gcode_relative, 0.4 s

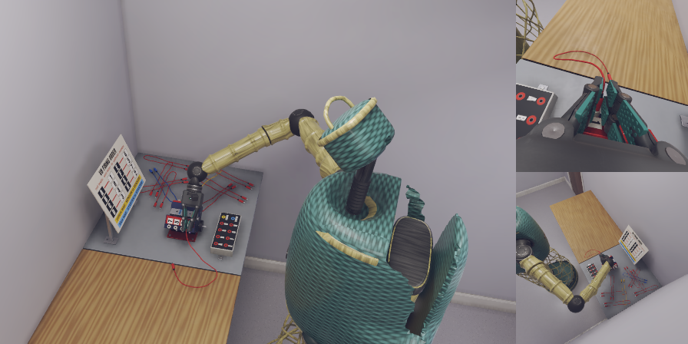R 663 -206 131, -14 70 -70, 98 20 0, 10. Base. Camera 56 934 1534, 21 -73 -65, -94 -34 8

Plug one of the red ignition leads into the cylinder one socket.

G91 G1 X0.0 Y0.0 Z0.0 A0.0 B0.0 C0.0 S0.0
